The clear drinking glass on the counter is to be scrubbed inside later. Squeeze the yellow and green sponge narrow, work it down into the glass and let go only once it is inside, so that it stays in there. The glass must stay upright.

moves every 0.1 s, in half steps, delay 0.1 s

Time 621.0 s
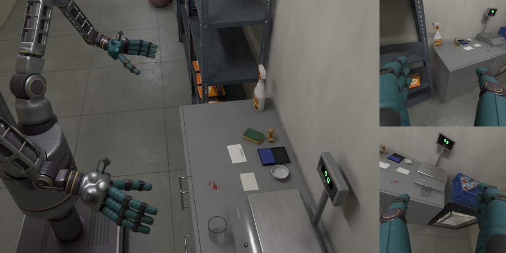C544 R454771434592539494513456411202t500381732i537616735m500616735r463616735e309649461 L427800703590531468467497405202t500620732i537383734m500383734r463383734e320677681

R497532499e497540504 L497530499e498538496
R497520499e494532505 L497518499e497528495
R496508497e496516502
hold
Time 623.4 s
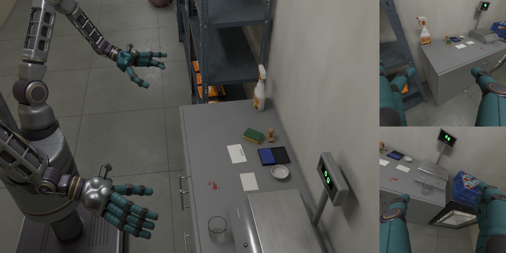C544 R454777434592539494513457411202t500381732i537616735m500616735r463616735e308656462 L443807674585534459458495409168t500602733i537336707m500406735r463336707e326680676

L563502414503510505500t500493499m500511500
L567502417503510505500t500492499m500512500
L571502422503510505500t500491500m500513500
L575500424503510505500t500491500m500512500
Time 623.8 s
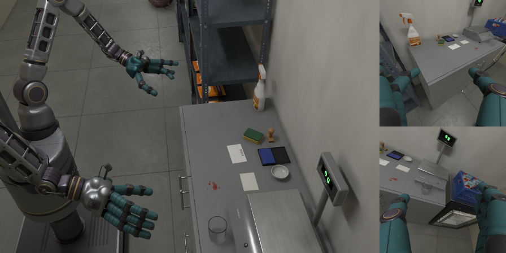C544 R454777434592539494513456411202t500381732i537616735m500616735r463616735e308656462 L458808655580538453451494413144t500593732i537336707m500421734r463336707e334681673

L577500428503508505500t500491500m500512500
L580500431503508505500t500491500m500512500
L584500434503508505500t500490500m500505500
L587502436504506505500t500490500m500505500
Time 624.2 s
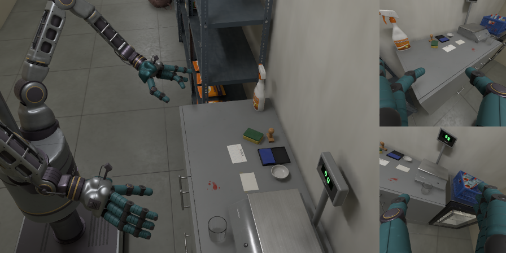C544 R454777434592539494513457411202t500381732i537616735m500616735r463616735e308656462 L476810640574542447444492417120t500583732i537336707m500434734r463336707e345685671

L589502440504504505500t500489500
L591502445506504504500t500489500
L594504451507502506500t500490500
R498496501 L595506453507502506500t500499500m500504500
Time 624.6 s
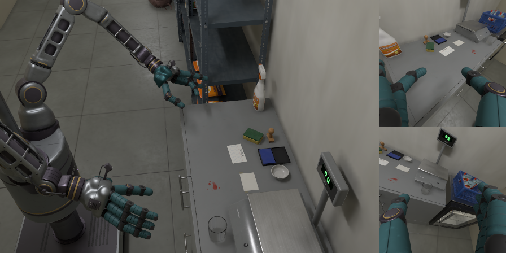C544 R454777434592539494513456411202t500381732i537616735m500616735r463616735e308656462 L496812627568547444440492420105t500570732i537336707m500437734r463336707e359690666

L597506456509500505500t500493499i500506505m500516498r500506505
L599508462511500504500t500496500i500500499m500499500r500500499
L600510463512498506500i500498499r500498499
L602514467512496506500
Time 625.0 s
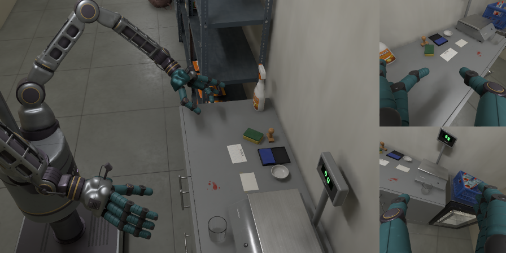C544 R454777434592539494513456411202t500381732i537616735m500616735r463616735e307656462 L517815617563554445438493422097t500566732i537337708m500440734r463337708e376698657

L600518468513494505500m500497500
L600524472516494506500
L600530472518494505500
L597538476520492504500
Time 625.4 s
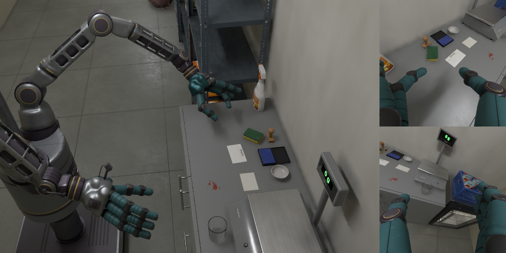C544 R454777434592539494513456411202t500381732i537616735m500616735r463616735e307656462 L539822610559563450438495422100t500566732i537336706m500437734r463336706e393708641

L584542480520490504500
L567538483519490502500
L543528488513492500500
L524516495510494498500
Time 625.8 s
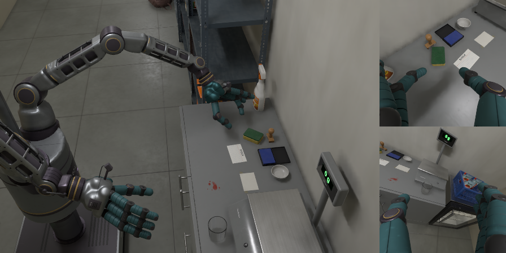C544 R454777434592539494513457411202t500381732i537616735m500616735r463616735e307656463 L553831606556572459441501420100t500566732i537336706m500437734r463336706e404720626

L510506502
L501498502
hold
hold
